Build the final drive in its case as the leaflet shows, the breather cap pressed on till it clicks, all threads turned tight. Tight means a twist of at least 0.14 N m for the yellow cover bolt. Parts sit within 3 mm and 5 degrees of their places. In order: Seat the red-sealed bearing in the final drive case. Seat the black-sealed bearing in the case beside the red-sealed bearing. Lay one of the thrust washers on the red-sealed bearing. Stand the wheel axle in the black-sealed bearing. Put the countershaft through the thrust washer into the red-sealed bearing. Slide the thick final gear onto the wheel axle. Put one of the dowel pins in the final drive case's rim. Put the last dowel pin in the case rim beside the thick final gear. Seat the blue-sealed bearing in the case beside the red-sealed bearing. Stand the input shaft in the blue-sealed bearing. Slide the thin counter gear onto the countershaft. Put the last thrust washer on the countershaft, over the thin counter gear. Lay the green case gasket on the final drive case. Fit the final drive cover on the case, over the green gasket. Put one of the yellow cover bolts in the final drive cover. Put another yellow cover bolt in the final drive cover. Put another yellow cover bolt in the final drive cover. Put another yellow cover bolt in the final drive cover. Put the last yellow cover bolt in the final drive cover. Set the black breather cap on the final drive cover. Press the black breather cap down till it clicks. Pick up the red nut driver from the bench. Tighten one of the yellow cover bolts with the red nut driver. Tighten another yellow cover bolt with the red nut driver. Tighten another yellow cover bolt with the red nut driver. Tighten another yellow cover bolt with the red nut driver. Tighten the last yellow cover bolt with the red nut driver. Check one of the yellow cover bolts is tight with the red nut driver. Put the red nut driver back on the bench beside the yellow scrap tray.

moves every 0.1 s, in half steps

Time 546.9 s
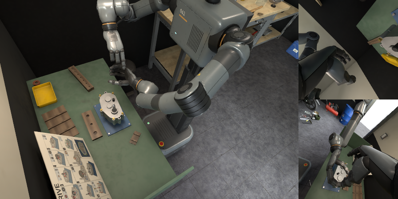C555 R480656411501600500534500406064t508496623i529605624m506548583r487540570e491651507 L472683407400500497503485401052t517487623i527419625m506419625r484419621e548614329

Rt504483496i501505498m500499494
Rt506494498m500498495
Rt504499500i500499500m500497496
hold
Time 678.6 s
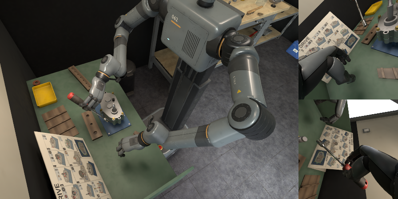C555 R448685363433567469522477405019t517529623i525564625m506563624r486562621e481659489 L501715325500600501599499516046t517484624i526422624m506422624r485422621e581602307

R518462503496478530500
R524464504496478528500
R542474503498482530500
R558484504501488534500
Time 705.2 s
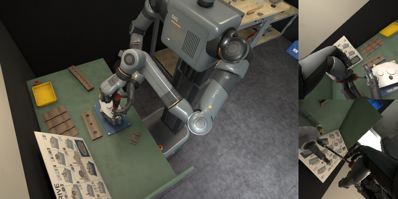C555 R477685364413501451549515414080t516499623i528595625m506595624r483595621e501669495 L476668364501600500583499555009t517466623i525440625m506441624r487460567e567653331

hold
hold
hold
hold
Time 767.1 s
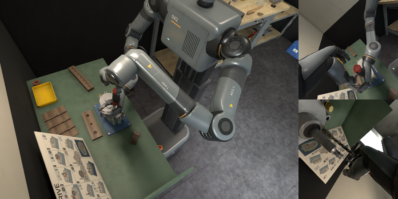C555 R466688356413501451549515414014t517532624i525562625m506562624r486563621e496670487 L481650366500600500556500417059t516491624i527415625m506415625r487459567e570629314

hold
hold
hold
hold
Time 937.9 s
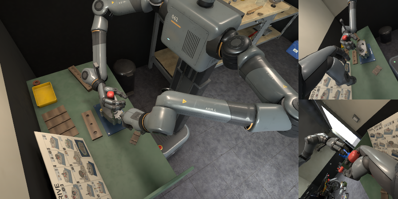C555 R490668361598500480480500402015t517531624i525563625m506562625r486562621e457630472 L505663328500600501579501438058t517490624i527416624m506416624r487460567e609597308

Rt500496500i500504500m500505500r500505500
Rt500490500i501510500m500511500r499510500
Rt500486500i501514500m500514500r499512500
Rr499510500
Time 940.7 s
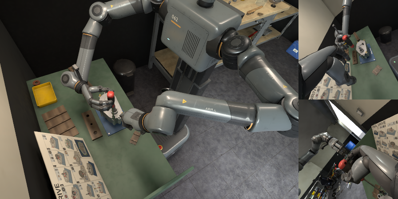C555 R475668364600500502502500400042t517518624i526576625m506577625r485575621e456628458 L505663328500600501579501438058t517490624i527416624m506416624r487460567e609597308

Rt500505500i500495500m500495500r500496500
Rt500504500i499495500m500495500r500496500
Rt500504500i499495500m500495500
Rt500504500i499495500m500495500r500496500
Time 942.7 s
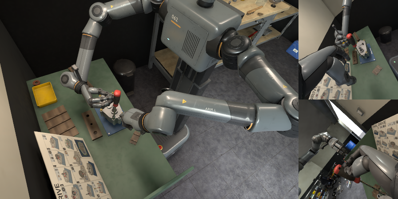C555 R475668364600500503503500400000t517541623i524550624m506551624r487550621e456628457 L505663328500600501579501438058t517490624i527416624m506416624r487460567e609597308

Rt501505499r500502500
Rt501505499r500502500
Rt500505499i499491497
Rt500504498m500499499
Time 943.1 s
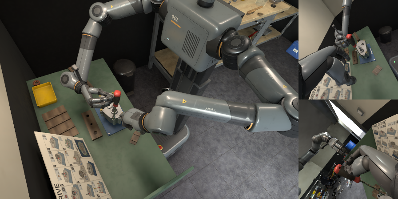C555 R475668364600500503503500400000t518546622i524553625m506549624r487551621e456628457 L505663328500600501579501438058t517490624i527416624m506416624r487460567e609597308

Rt499497500i500497499m500501500
Rt499501498i499494498m500501500
Rt499498500i500496499m500502501
Rt499493501i500503501m500507502r499506501
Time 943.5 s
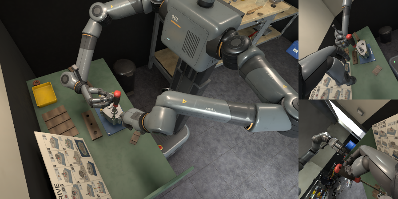C555 R475668364600500503503500400000t517545621i524554626m506550624r487551621e456628457 L505663328500600501579501438058t517490624i527416624m506416624r487460567e609597308

Rt499479502i501512500m500519502r499512501
Rt499471502i502522501m500523502r498521500
Rt499476501i502523500m500522500
Rt500486500i502516499r499510499
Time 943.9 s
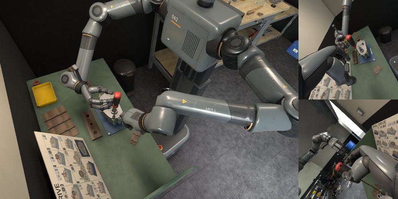C555 R475668364600500503503500400037t516519623i526573627m506572626r485570621e456628457 L505663328500600501579501438058t517490624i527416624m506416624r487460567e609597308

Rr499509500
Rt501499500i500501499
hold
hold
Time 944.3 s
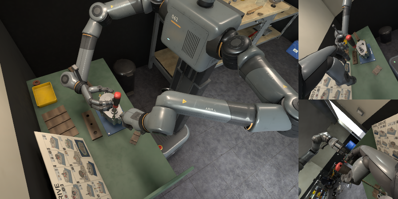C555 R475668364600500503503500400048t517514623i526579625m506578625r485578621e456628457 L505663328500600501579501438058t517490624i527416624m506416624r487460567e609597308

R502500500
R508500501t500501500
R516500503
R522500504
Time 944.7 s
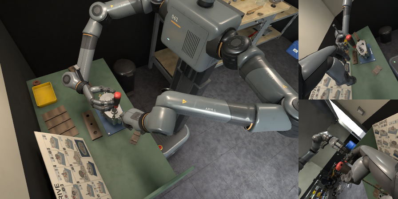C555 R477668364600500503503500400047t517515623i526579625m506578625r485578621e456628458 L505663328500600501579501438058t517490624i527416624m506416624r487460567e609597308

R526498506
R526500504
R526500504
R526500504
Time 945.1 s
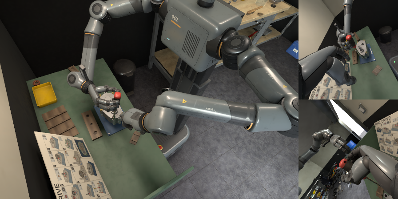C555 R483668365600500503503500400047t517515623i526579625m506578625r485578621e455628461 L505663328500600501579501438058t517490624i527416624m506416624r487460567e609597308

R526500504
R524500504
R520500503
R512500501
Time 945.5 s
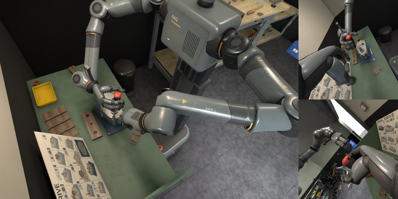C555 R488668365600500503503500400047t517515623i526579625m506578625r485578621e455628463 L505663328500600501579501438058t517490624i527416624m506416624r487460567e609597308

hold
R500500500
Rt500502500i500497499m500497499r500497500
Rt500508500i499491499m500491499r501492500
Rt500512501i499488500m500488500r501488500
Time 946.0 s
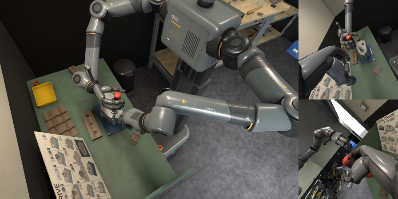C555 R488668365600500503503500400037t517519623i526573624m506573624r485574621e455628463 L505663328500600501579501438058t517490624i527416624m506416624r487460567e609597308

Rt500503500i500499500m500499500r500495500
Ri500500501m500499500r500498500
Rt500502500i500497500m500497500r500498500
Rt500504500i500496500m500498500
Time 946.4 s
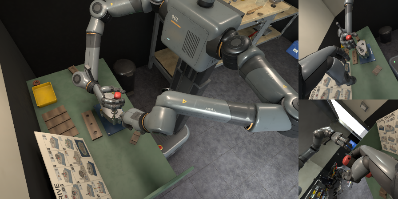C555 R488668365600500503503500400029t517523624i526569625m506569625r486568621e455628463 L505663328500600501579501438058t517490624i527416624m506416624r487460567e609597308

Rt501511498i499493498m500497499
Rt500502500i500498500m500498500
Rt500504499i500496499
Rt500497501i500500501m500500501
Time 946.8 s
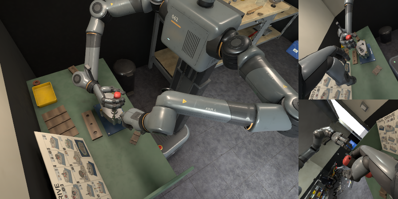C555 R488668365600500503503500400021t517529623i525565624m506566625r486567621e455628463 L505663328500600501579501438058t517490624i527416624m506416624r487460567e609597308

Rt500502500i500498500m500499500
Rt500499501i500501500
R496500500
R490500499i500501500
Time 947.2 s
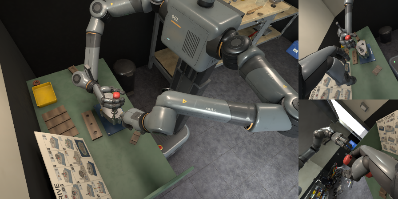C555 R487668365600500503503500400022t517528624i525566625m506566625r486567621e455628463 L505663328500600501579501438058t517490624i527416624m506416624r487460567e609597308

R488502499
R486502497500500500500
R486502497
R486502497
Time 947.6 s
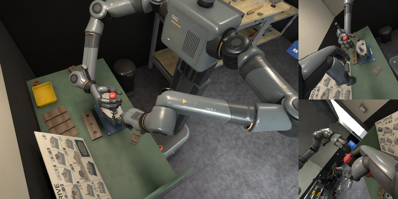C555 R484668365600501503503500400022t517528624i525567625m506566625r486567621e455628462 L505663328500600501579501438058t517490624i527416624m506416624r487460567e609597308

R488502497
R488502497
R486500499
R486500499
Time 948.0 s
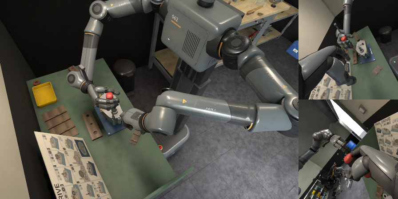C555 R481668364600501503503500400022t517528624i525566625m506566625r486567621e455628461 L505663328500600501579501438058t517490624i527416624m506416624r487460567e609597308

R486502497
R486500497
R488500497
R490498499
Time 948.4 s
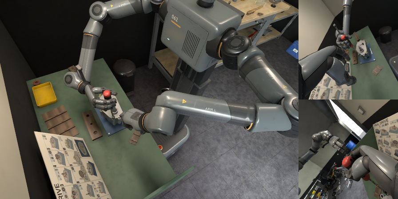C555 R478668364600500503503500400022t517528624i525566625m506566625r486567621e456628459 L505663328500600501579501438058t517490624i527416624m506416624r487460567e609597308

R494498500
hold
hold
hold
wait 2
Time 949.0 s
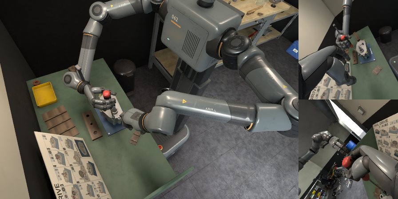C555 R478668364600500503503500400022t517528624i525566625m506566625r486567621e456628459 L505663328500600501579501438058t517490624i527416624m506416624r487460567e609597308

hold
hold
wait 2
Rt500495500i500504500m500505500r500504500
Rt500491500i501508500m500509500r499508500
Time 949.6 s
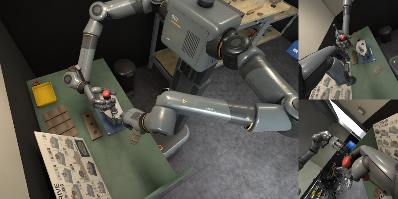C555 R478668364600500503503500400026t517526624i525568625m506568625r486568621e456628459 L505663328500600501579501438058t517490624i527416624m506416624r487460567e609597308

hold
hold
hold
hold
R498500500
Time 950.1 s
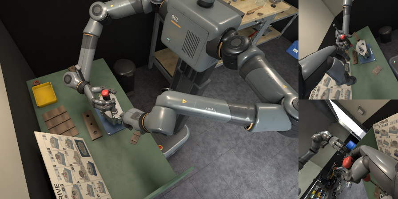C555 R478668364600500503503500400039t517519624i526574625m506575625r485575621e456628459 L505663328500600501579501438058t517490624i527416624m506416624r487460567e609597308

R492500501500498500500
R488500501
R484500501500496500500
R484500501500496500500
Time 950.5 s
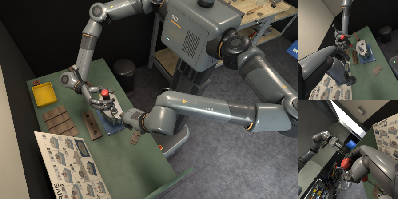C555 R475668364600500505505500400039t517519624i526574625m506575625r485575621e456629457 L505663328500600501579501438058t517490624i527416624m506416624r487460567e609597308

R484500501500496500500
R484498501500496500500
R486498501
R490500501500498500500
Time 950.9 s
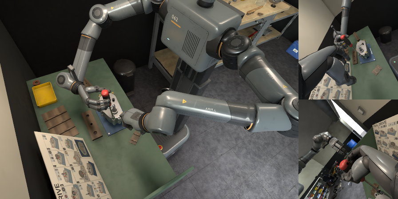C555 R472668364600500507507500400039t517519624i526574625m506575625r485575621e456629454 L505663328500600501579501438058t517490624i527416624m506416624r487460567e609597308

hold
hold
hold
R498500500
R496500502
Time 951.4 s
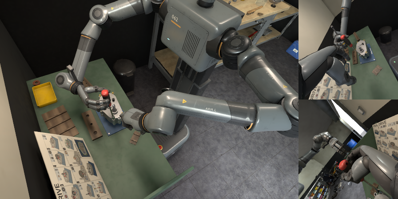C555 R471668364600500508508500400039t517519624i526574625m506575625r485575621e456629454 L505663328500600501579501438058t517490624i527416624m506416624r487460567e609597308

R494500502
R494500502
hold
hold
R500500500t500505500i500497500m500497500r500497500
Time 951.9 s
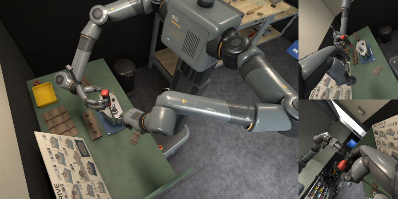C555 R470668364600500508508500400039t517519624i526574625m506575625r485575621e457629453 L505663328500600501579501438058t517490624i527416624m506416624r487460567e609597308

Ri500498500m500499500r500495500
Rt501515497i499493499m500496499
Rt500502500i500497500m500497500
Rt500507498i500496499
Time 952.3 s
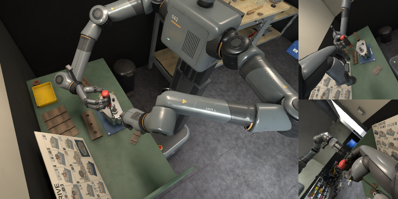C555 R470668364600500508508500400029t517526623i526570625m506572624r485571622e457629453 L505663328500600501579501438058t517490624i527416624m506416624r487460567e609597308

Rt501511497i499493498m500496499
Rt501513497
Rt501509498i500495499r500496499
Rt500502500i500498500m500498500r500500499
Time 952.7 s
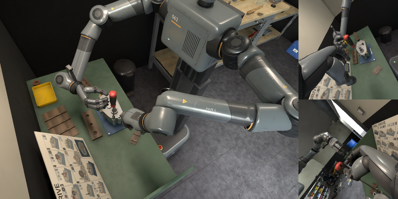C555 R470668364600500508508500400014t518536621i525564623m506568623r486568621e457629453 L505663328500600501579501438058t517490624i527416624m506416624r487460567e609597308

Rt499488503i500505502m500501501
Rr500502500
hold
hold
